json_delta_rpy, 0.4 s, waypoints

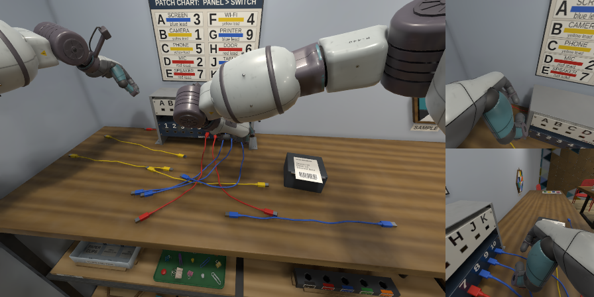R 829 -100 114, 54 -8 -84, -15 -99 0, 15, tips 24 33 133, 26 83 135, 9 54 93. L 978 256 253, 19 -53 -83, -94 -34 -1, 14, tips 24 -34 133, 26 -82 135, 9 -54 93. Base. Head -5 34. Camera 263 -8 459, 83 -7 -56, -9 -100 0

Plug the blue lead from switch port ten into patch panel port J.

{"right": {"position": {"x": -33.3, "y": 63.9, "z": 3.8}, "rotation": {"roll": -0.1, "pitch": 0.2, "yaw": 17.4}, "thumb": {"thumb_x": 0.1, "thumb_y": 0.1, "thumb_z": 0.0}, "index": {"index_x": 0.1, "index_y": 0.0, "index_z": -0.1}, "middle": {"middle_x": 0.0, "middle_y": 0.0, "middle_z": 0.1}}, "left": {"position": {"x": 0.5, "y": 0.0, "z": -1.1}, "thumb": {"thumb_x": 0.0, "thumb_y": 0.2, "thumb_z": 0.0}, "index": {"index_x": -0.8, "index_y": 0.5, "index_z": -0.7}, "middle": {"middle_x": 0.0, "middle_y": 0.0, "middle_z": -0.8}}, "head": {"pan": 0.1, "tilt": 0.0}}
